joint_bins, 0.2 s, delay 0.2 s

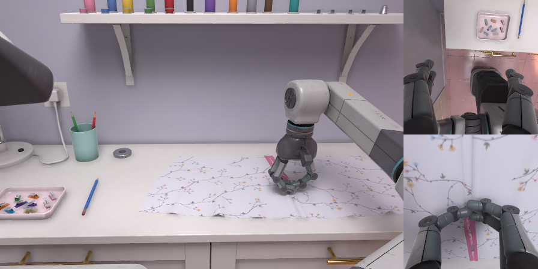R joints 127 68 -87 79 -88 102 99, 672 -453 10, 0 2 -100, -5 100 2, 0, tips 0 -7 128, 12 1 130, -12 4 130. L joints 167 62 -92 104 -62 116 -41, 488 270 256, 18 0 -98, 0 -100 0, 126, tips 0 75 145, 12 -74 147, -12 -74 147. Torso joints 28. Camera 13 -216 433, 92 -2 -38, -2 -100 0

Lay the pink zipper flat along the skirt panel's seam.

127 129 128 130 128 127 128 0 128 128 128 128 128 128 128 128 128 128 128 128 128 128 128 128 255 128 128 128 128 128 128 128 128 128 128
